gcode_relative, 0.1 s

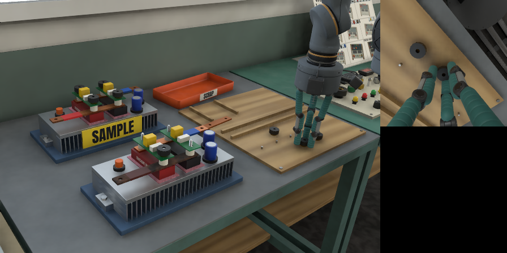R 28 -357 26, 0 0 -100, 0 100 0, 22. Camera 829 139 494, -58 -68 -45, -78 63 6

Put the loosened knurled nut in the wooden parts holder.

G91 G1 X-0.1 Y0.2 Z-0.3 A0.0 B0.0 C0.0 S12.8
